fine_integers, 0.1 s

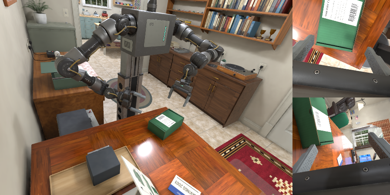R 337 -255 156, 84 53 -12, 14 1 99, 110. L 445 -46 177, 3 -34 -94, -100 -8 0, 110. Base. Camera 874 -783 668, -59 62 -52, 66 74 13
33737,-25545,15580,10131,17098,15687,10978,44474,-4553,17741,21222,-19491,3755,11000,0,0,0

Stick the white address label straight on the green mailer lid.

done
